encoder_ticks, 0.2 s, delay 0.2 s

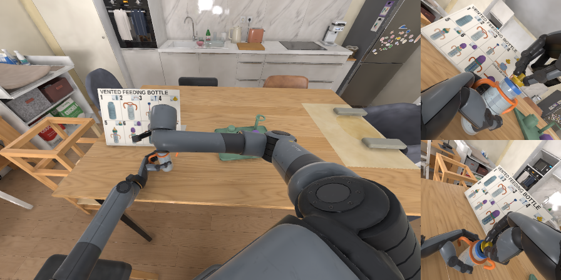R joints 46 44 -51 112 30 -82 65, 603 -75 167, 3 2 -100, 100 3 3, 6, tips 17 33 123, 24 57 125, 6 54 124, -14 42 56. L joints 22 21 -38 85 96 -14 18, 605 -79 67, 2 -99 -12, -100 -2 0, 47, tips 17 -13 124, 26 -76 125, 6 -77 125, -15 -78 121. Torso joints 791. Head -30 45. Camera 121 -41 619, 62 -35 -70, -50 -87 0
2574,2545,1463,3328,2388,1118,2788,6,17,33,123,24,57,125,6,54,124,-14,42,56,2298,2282,1619,3019,3143,1892,2256,47,17,-13,124,26,-76,125,6,-77,125,-15,-78,121,791,1709,2556

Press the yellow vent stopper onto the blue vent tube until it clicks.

2565,2542,1456,3320,2374,1130,2790,0,18,42,120,24,52,123,6,51,122,-13,42,57,2298,2282,1619,3018,3144,1892,2256,32,18,-30,122,26,-67,124,6,-72,124,-16,-77,121,791,1709,2556
